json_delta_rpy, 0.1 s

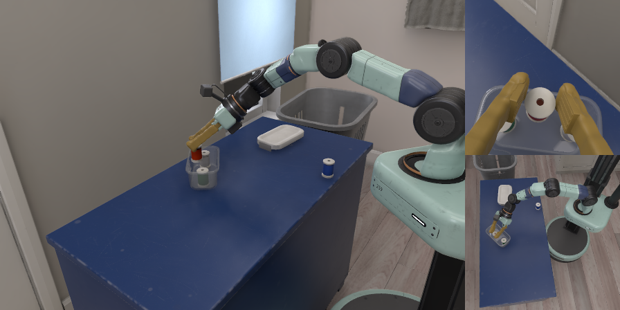R 447 -361 105, 75 -15 -64, -29 -95 -13, 29. Camera 579 486 502, -23 -86 -46, -96 27 -3

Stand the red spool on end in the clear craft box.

{"arm": {"position": {"x": 0.0, "y": 0.2, "z": -6.1}, "grip": 0.27}}
